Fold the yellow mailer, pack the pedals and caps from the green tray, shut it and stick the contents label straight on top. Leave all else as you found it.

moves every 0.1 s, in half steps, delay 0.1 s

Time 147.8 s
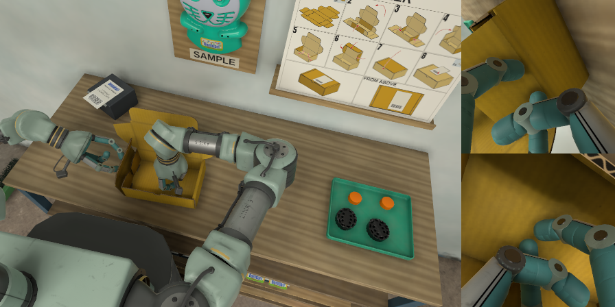C558 R464720360500600501401500516019t500531596i509500641m487497640e529650335 L424703366582555486446584510033t500471602i520489647m481489647e316665335

L547486489505500530500m498497501
L546494490507500541500
L542504492507500545500i500500499m497499500
R503510493 L540516492508500547500m497501500
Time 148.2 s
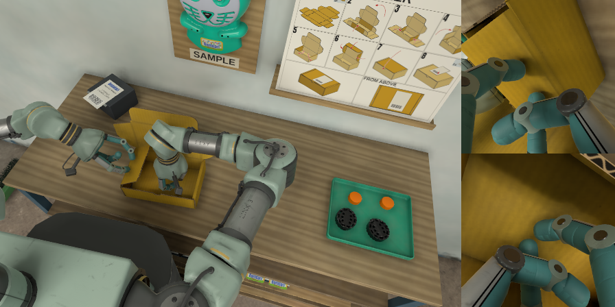C558 R464720360500600501401500516019t500531596i509499641m487497640e529650335 L431701364572568487433573512033t500471602i519490646m480487647e323662343

R506510494 L536526494509500549500i502498501m499502499
R515510493 L525534494509500549500i504498502m501503499
R524510490 L515538498509498549500i506499503m503504499
R533510489 L503534498509498549500i506501503m504505500
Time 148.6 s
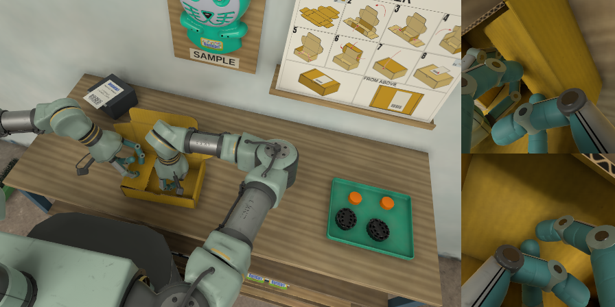C558 R465720360500600501401499515019t500531596i509502641m487500641e530650335 L436706364550586491415551515035t500471602i520487647m479488646e336655354

R537512488 L499530498508500550500i503502501m504506500
R539512487 L490524499508500550500i498502499
R539512487 L486520500507500548500i495501498
R531512490 L484510501508500547500i495501498m500503499e582446529
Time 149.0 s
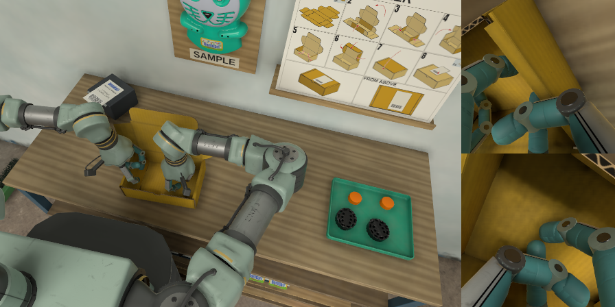C558 R470719359499600501401499515019t500531596i508505642m488505642e534649332 L435712364523597496404524517034t500471602i523488648m482490647e350649361

R522512491 L486504500507500545500t500501502m498502499e584446525
L488500500506500536500t500503504i499501499m497501499e566456518
L488498500504498526500t500504505i499503499m496503498e549476510
Lt500503504i499507498m495507498
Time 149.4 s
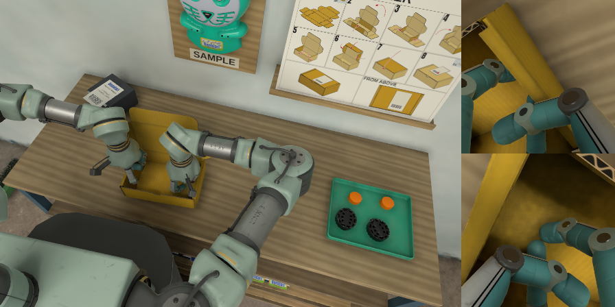C558 R473719358499600501401499515019t500531596i508505642m488505642e537649331 L433712364499600500402499518035t500472603i520485647m481485647e363640366

L491500501i499511498m495511498
R504512495 Lt500500502i498515497m496514499
hold
hold
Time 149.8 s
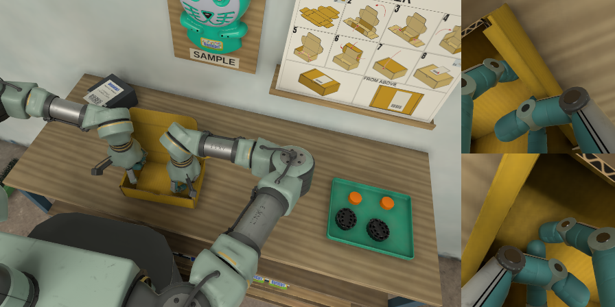C558 R473720358499600501401499515019t500531596i508505642m489504642e537649330 L432712364495600501402495517035t500473605i520487647m478487646e366638366

L484504501499500503500t500498496i500503500m505502501
L478504502499500506500t500498497m507502501
L473502503499500510500t500499498i500504499m509503501
L475500502500498512500i500509498m509509499
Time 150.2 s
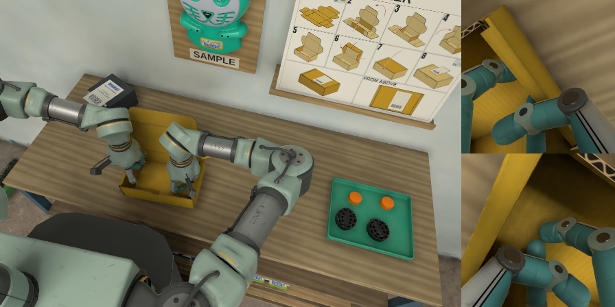C558 R473720358499600501401499515019t500531595i508504642m489504642e537649331 L431711365494600502402494518039t500471602i521482648m480482649e366638366

L478500499i499517496m508516496
L480500498i495521494m506521493
L485502498498500504500
hold
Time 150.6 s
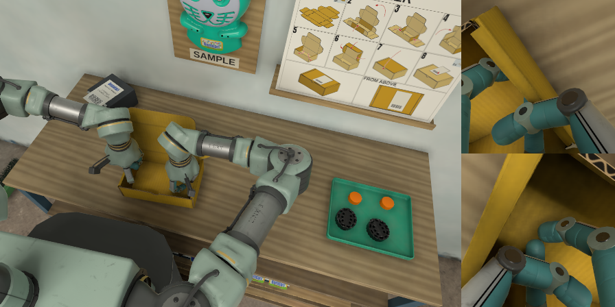C558 R472720358500600501401500515019t500532594i508504642m489504642e536649331 L429711365491600502402490517034t500471602i522486647m483487648e367637367

hold
hold
L490504499499500498500
L490512499498500497500i498501500m497501499
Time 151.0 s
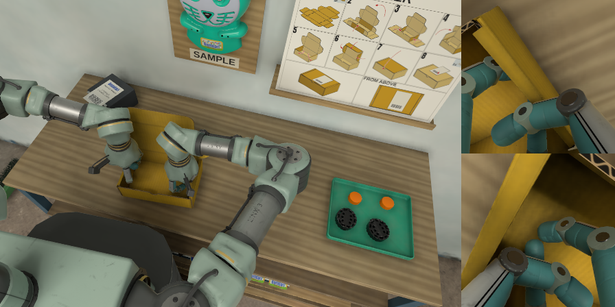C558 R472720358501600501401501515020t500532593i508503642m488502641e536648332 L429712365490600502402490518033t500471601i521488646m483488647e367637367

L490518499t500501502i497502501m494501499
L492522498498498497500t500502503i496503501m492501498
L494526499t500504507i496506500m492504499
L496530498t500506512i496508499m493506500
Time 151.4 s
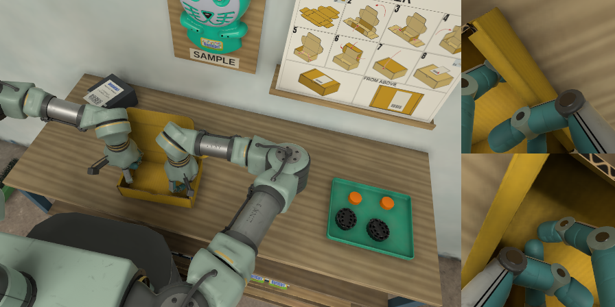C558 R472720358501600501401501515019t500533592i508503641m488502641e536648332 L429713365493600502402493517037t500470597i519486648m479486645e365638366

L498534497t500509518i497510497m496508501
L501538497
L498540497t500501509i501502498m506501501
Lt500502515i502501497m510501500
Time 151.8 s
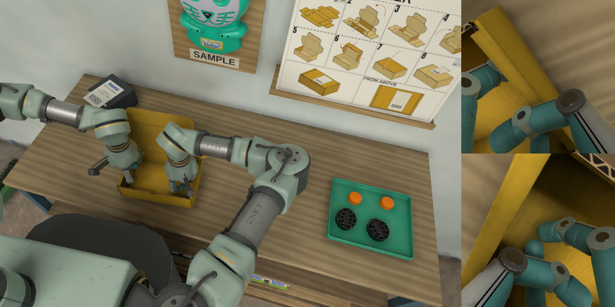C558 R472720358501600501401501515019t500532594i508503641m488502642e536649332 L430713365494600502402494517036t500471596i519488647m476488647e365639366

L496540498t500504520i503501497m513501499
Lt500509526i503504497m513505498
L501536497498502504500t500515529i502507498m510508497
Lt500515526i501510500m503511496
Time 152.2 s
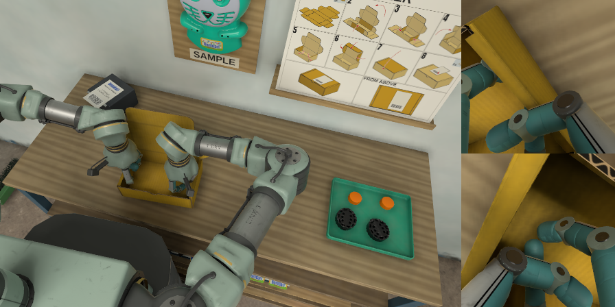C558 R472720358501600501401501515019t500532593i508503641m488502641e536649331 L429713365495600503402495517034t500468600i522487645m487487647e364639366

hold
hold
R505512497 L495532496
R498510497 L497522495495498503500
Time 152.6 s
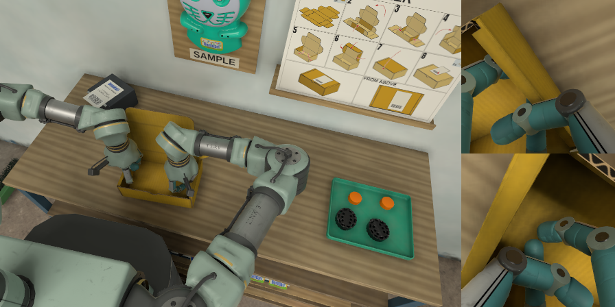C558 R472720358501600501401501515019t500532593i508503641m488502641e535649332 L430713365495600503402495517030t500470603i522490646m488490645e365639366

R493500497 L498510494496498500500
R491486494 L500498496
R491458494 L504480495498500497500t500498490i496495501m491494502
R493426493m497502502 L509456492497500495500t500495481i494489501m487490503
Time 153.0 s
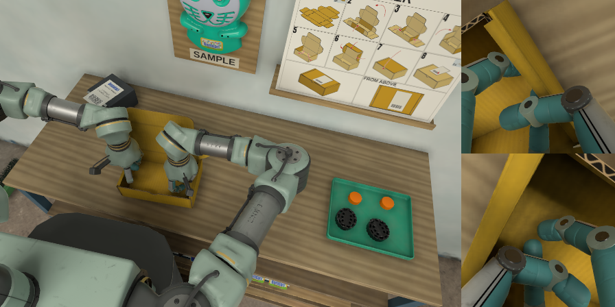C558 R472719358500600500401500516021t500531595i510503643m487502643e535649332 L431711365495600501402494517025t500475614i522494646m487495644e365638366

R497394495 L508422490496500490500t500494475i496492501m487489503
R504378491 L498394482499500491500t500498492i500499500m496497501
R514400481 L482406476500500493500t500501504i502503500m502502500
R515442483 L480444480t500501509m504504499
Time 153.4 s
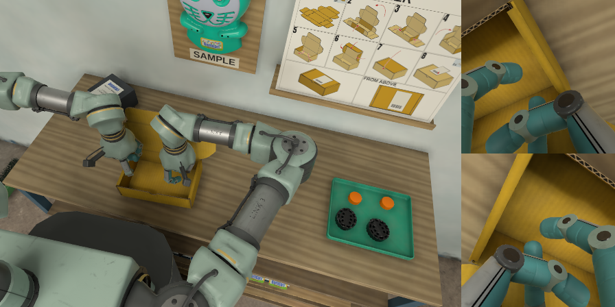C558 R471699357500600500401500516023t500531596i512504644m485503644e537636332 L431696363499600501401499517037t500470595i519487647m477486647e361630365

Lt500501507
Lm502501500
Li500501500
Lm501500500
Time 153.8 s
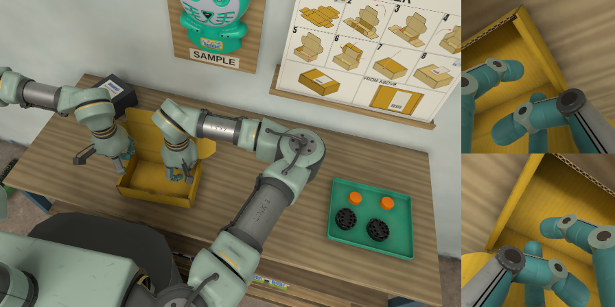C558 R473697356500600500401500516023t500531596i512504644m485503644e538635331 L429694362500600500401500516034t500471602i519488647m479488647e359629365

L500498496
R503492493 L493492493
R518478479 L473476479
R535462461 L453458466500498500500
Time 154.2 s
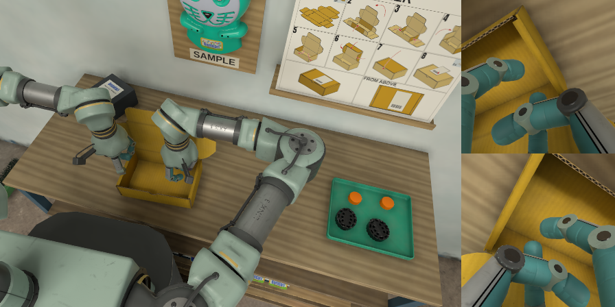C558 R473697356500600500401500516023t500531596i512504644m485503644e538634331 L429694361500600500401500517033t500471602i519489647m480488647e359629365

R559450439 L444452460
R572448426 L450458463
R569454433 L469474477
R552468451
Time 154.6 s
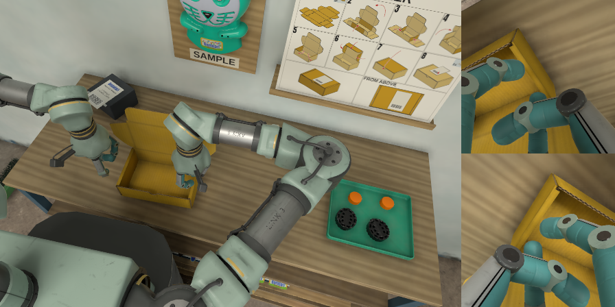C558 R485688344500600501401500516023t500531596i512504644m485503644e551629320 L419686355500600500401500516033t500471602i519489647m480488647e350624362

R528482473 L498496497
R510492489499500498500
hold
R497498499
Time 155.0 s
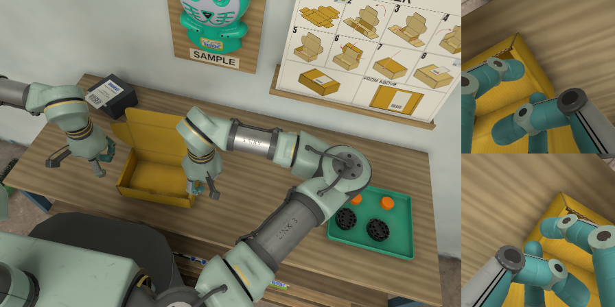C558 R488686341500600500401500516023t500531596i512504644m485503644e554628317 L419686354500600500401500516033t500471602i519489647m480488647e349624361

hold
hold
hold
Lt500504507i504498501m497498501
Lt500521529i517490505m484491505
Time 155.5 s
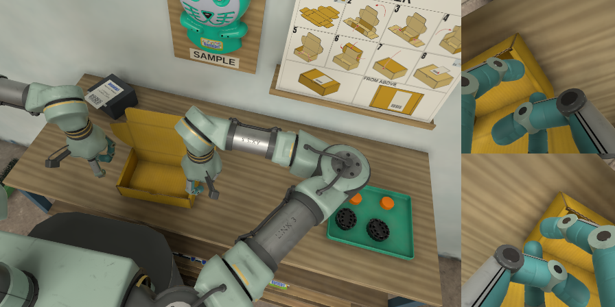C558 R488686341500600500401500516023t500531596i512504644m485503644e554628317 L419686354500600500401500516033t500471602i519489647m480488647e349624361

Lt500560548i535480505m465480505
Lt500591539i544474500m456475500
Lt500581518i536479495m463479495
Lt500552498
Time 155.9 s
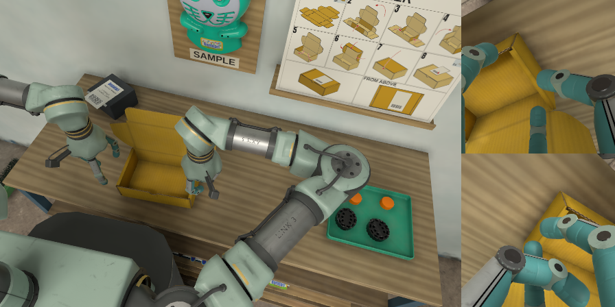C558 R488686341500600500401500516023t500531596i512504644m485503644e554628317 L419686354500600500401500516077t500525650i550471653m450471653e349624361

Lt500526493
hold
Lt500506498
hold
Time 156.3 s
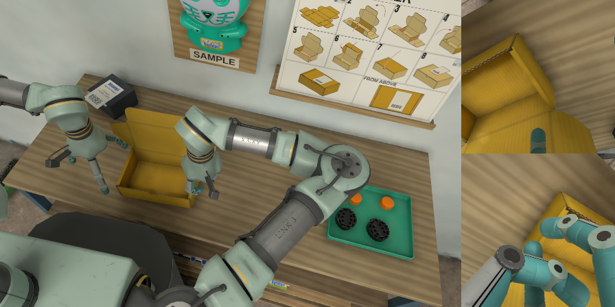C558 R488686341500600500401500516023t500531596i512504644m485503644e554628317 L419686354500600500401500516142t500580647i570459647m429459647e349624361

Rt500495511i506504503m494503503
Rt500475538i523514508m478514508
Rt500425555i543527507m459528507
Rt500398539i549531501m453533500
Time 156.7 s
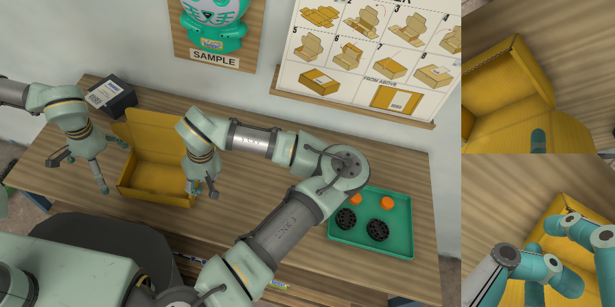C558 R488686341500600500401500516029t500525610i518508647m478507648e554628317 L419686354500600500401500516142t500582647i570459647m429459647e349624361

Rt500421515i539525495m464525495
Rt500452495m480514494
hold
Rt500491497
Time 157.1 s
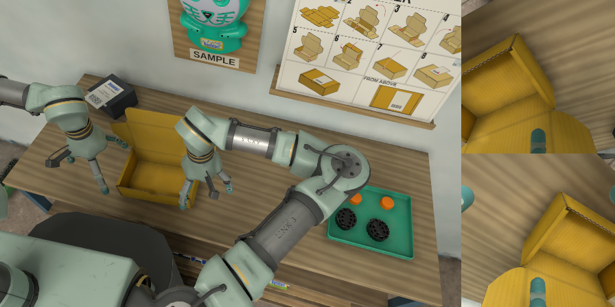C558 R488686341500600500401500516137t500427650i567539648m432539648e554628317 L419686354500600500401500516142t500582647i570459647m429459647e349624361

hold
B499493509
B498480525
B497467542
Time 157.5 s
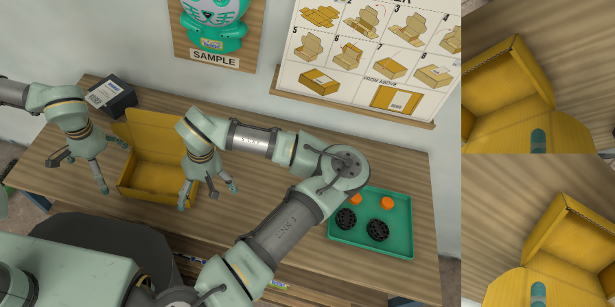C558 R488686341500600500401500515142t500418647i570541647m430541647e554628317 L419686354500600500401500515142t500582647i570459647m429459647e350624361

B496462547
B496468539
B498482521
hold
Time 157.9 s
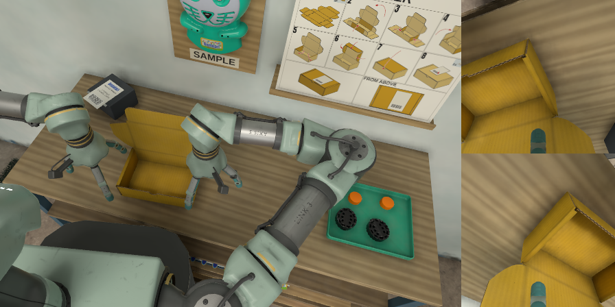C558 R492686343500600500400500504142t500418647i570541647m430541647e559628327 L422685348499600500400499504142t500582647i570459647m429459647e351624347

hold
hold
hold
hold
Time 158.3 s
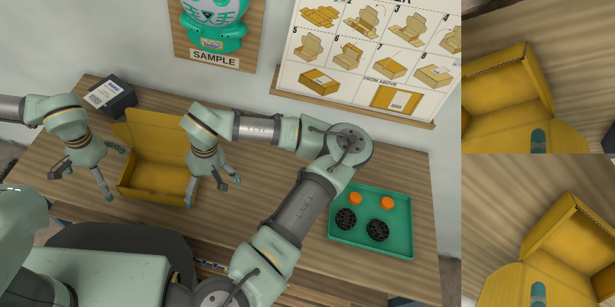C558 R490686345501600500400501502142t500418647i570541647m430541647e559628329 L419686349500600500400500502142t500582647i570459647m429459647e350624346

hold
hold
hold
hold
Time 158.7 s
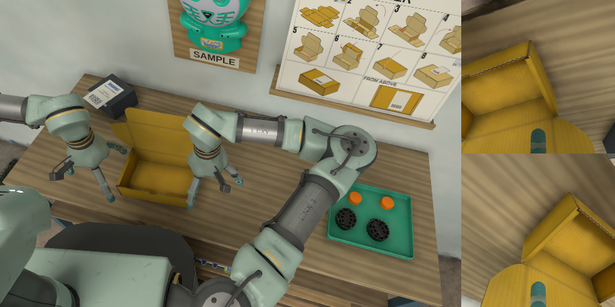C558 R492686344500600500400500503142t500418647i570541647m430541647e560628328 L421686348500600500400500503142t500582647i570459647m429459647e351624346

L497498499
hold
R505498497t500504500i497498500m502498500 L498496497500502500500
R541502493t500512500i490494500m510494500 L478490495500514500500
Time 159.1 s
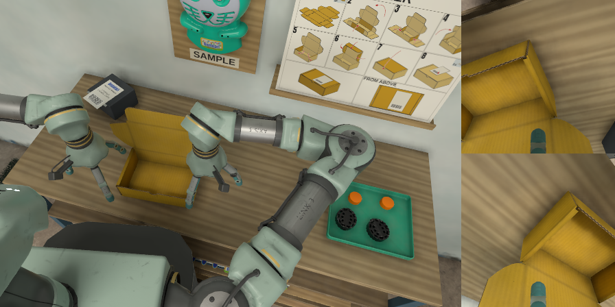C558 R491686344500600500400500503142t500418647i570541647m430541647e559628328 L421686348500600500400500503142t500582647i570459647m429459647e351624346

R585506489t500512500i490494500 L452484495500530500500
R620508484t500510499i491495499m509495499 L430476494500542500500
R632508481t500507499i491495499m509495499 L425474493500546500500
R632508481t500505500i490494500m509495500 L425474493500548500500
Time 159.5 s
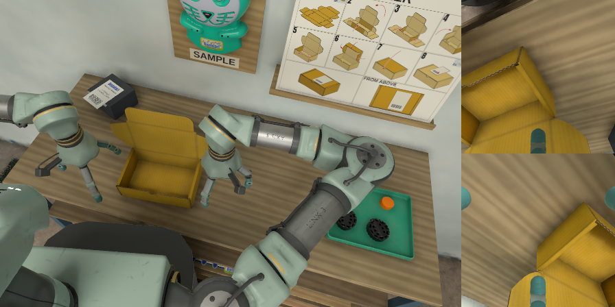C558 R506687343500600500400500503120t500432647i559534647m441534647e573629314 L413683348500600500402500520142t500582647i570459647m429459647e341621340

R633508482t500505500i489494500m510494500 L426476495500546500500
R631510483t500506500i489494500m511494500 L439480496500538500500
R631510483t500508500i489494500m510494500 L453484497500528500500
R630510482t500508500i491494500m510494500 L475490497501516502500
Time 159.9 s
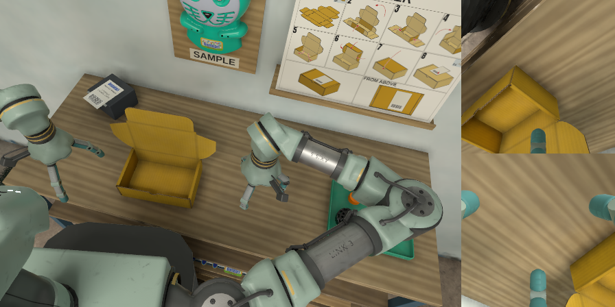C558 R526689340500600500400500503100t500438646i547528646m451528647e583630298 L402680347501600500410501543142t500582647i570459647m429459647e333619333

R631510483t500509500i496497500m504497500
R631510483t500509500i497498500m504498500
R631510483t500509500i498499500m503499500 L499498498500500500500
R630514484t500501500i496498500m504498500
